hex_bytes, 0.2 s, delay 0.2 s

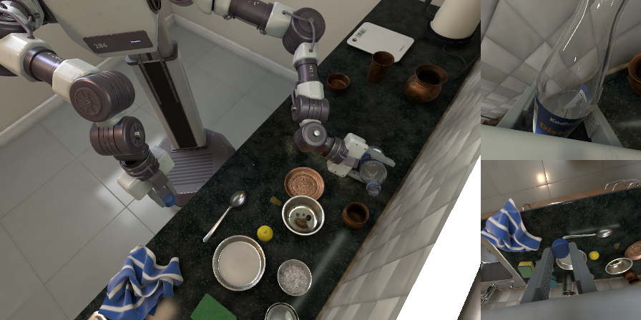R -227 617 256, 12 98 -15, 60 5 80, 28. L 335 697 346, 88 35 -33, -47 79 -39, 63. Camera 791, -7 86 50, 100 8 0

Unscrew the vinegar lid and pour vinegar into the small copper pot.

86881AA3E800800800FFF7A981D8238587B79277CA
